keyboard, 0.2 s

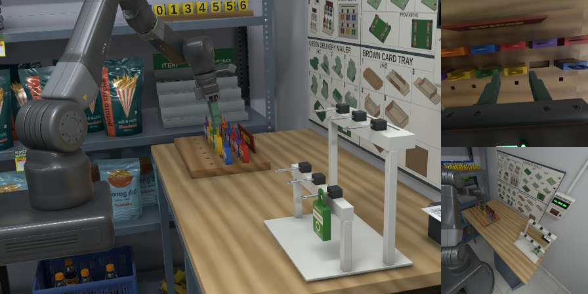R -35 370 1676, 17 98 3, 20 0 -98, 48. Base. Camera 504, -1 27 96, 100 6 0

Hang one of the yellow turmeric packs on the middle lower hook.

> d1 s1
